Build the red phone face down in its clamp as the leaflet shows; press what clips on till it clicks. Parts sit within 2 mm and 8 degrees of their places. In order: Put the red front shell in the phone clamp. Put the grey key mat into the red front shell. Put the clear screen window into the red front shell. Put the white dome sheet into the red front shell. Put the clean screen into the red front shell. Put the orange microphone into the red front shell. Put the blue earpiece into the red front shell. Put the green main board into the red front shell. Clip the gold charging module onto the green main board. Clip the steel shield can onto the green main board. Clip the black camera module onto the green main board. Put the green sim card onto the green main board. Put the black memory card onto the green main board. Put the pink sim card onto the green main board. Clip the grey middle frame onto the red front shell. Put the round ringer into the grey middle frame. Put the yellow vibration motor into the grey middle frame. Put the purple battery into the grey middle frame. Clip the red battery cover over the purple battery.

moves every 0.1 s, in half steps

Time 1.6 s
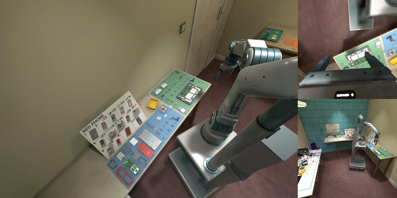C551 R620675427500600500411501455110e593583350

R498500499 B514499476
B506499490
hold
hold
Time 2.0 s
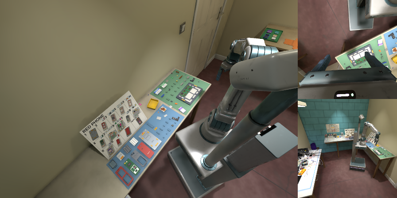C551 R622675429500600501410501457110e592583353

hold
R499500502
hold
hold
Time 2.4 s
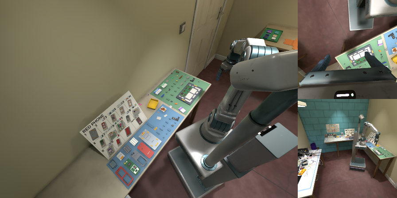C551 R622675429500600501410501457110e592583353

R481504499500500500462 B500500500
R460508498500498500500
R429514496500496500500
R405518496499496502500
